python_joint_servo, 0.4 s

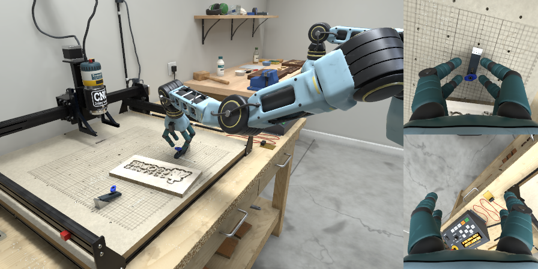R joints 90 -3 -84 45 -94 95 138, 570 13 209, 0 0 -100, 0 100 0, 112, tips 19 -66 131, 19 66 131, -19 66 131, -19 -66 131. L joints 46 33 4 43 33 -81 31, 595 503 54, 31 -12 -94, -52 -85 -6, 31, tips 19 24 131, 19 -24 131, -19 -23 131, -19 23 131. Torso joints 767. Camera -309 598 481, 90 -18 -40, -20 -98 0
right.servo_j([1.572, -0.047, -1.460, 0.793, -1.649, 1.649, 2.407])
right.gripper.move(0.112)
right.move_thumb(0.019, -0.066, 0.131)
right.move_index(0.019, 0.066, 0.131)
right.move_middle(-0.019, 0.066, 0.131)
right.move_ring(-0.019, -0.066, 0.131)
left.servo_j([0.803, 0.573, 0.070, 0.749, 0.583, -1.421, 0.545])
left.gripper.move(0.031)
left.move_thumb(0.019, 0.024, 0.131)
left.move_index(0.019, -0.024, 0.131)
left.move_middle(-0.019, -0.023, 0.131)
left.move_ring(-0.019, 0.023, 0.131)
torso.move(0.767)

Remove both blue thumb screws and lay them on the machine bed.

left.servo_j([0.793, 0.634, 0.050, 0.659, 0.823, -1.433, -0.506])
left.move_thumb(0.019, 0.023, 0.131)
left.move_middle(-0.019, -0.024, 0.130)
